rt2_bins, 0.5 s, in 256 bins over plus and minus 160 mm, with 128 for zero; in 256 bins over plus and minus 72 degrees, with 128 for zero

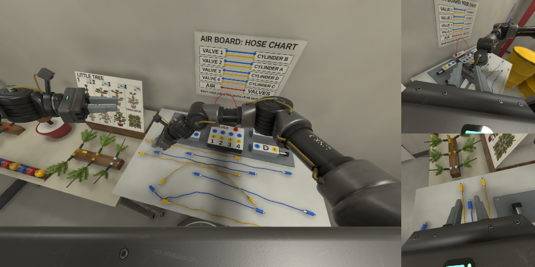R 493 210 95, 13 69 -71, 98 -20 -1, 28. L 476 285 343, 33 -90 -27, -94 -34 0, 28. Base. Head 0 53. Camera 125 0 649, 61 0 -80, 0 -100 0

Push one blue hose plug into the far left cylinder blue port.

0 126 134 83 128 127 125 190 128 128 128 128 128 128 191 128 128 128 128 128
